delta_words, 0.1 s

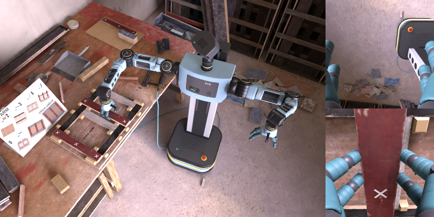R -360 1457 1019, 0 100 0, -52 0 -86, 43, tips 18 -28 130, 19 30 131, -19 30 131, -19 -29 131. L 547 1339 755, 0 100 0, -93 0 37, 112, tips 19 66 131, 19 -66 131, -19 -66 131, -19 66 131. Base. Camera 2382, -1 81 59, 100 1 0

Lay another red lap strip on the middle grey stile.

R left 4 down 4 near 1 tipaway 0 close 15t500533486i500449470m500450470r500548472 L near 1 B500500500
